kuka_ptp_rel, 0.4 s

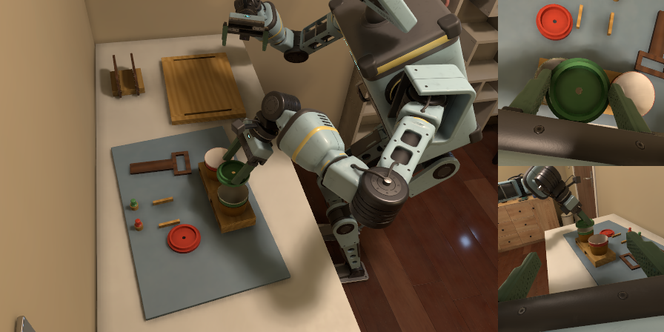R joints 56 30 -3 121 -75 70 -40, 465 -134 269, 16 98 -7, 99 -16 7, 110. L joints 121 59 -86 124 -120 86 77, 537 275 164, 53 10 -84, 18 -98 0, 74. Torso joints 347. Base. Camera 631 1048 1006, -12 -67 -73, -99 12 5

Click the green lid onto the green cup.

L: PTP_REL {A1 -1.89, A2 2.67, A3 -0.48, A4 -0.71, A5 -1.60, A6 -2.89, A7 -2.29}
L: GRIP(69.9)
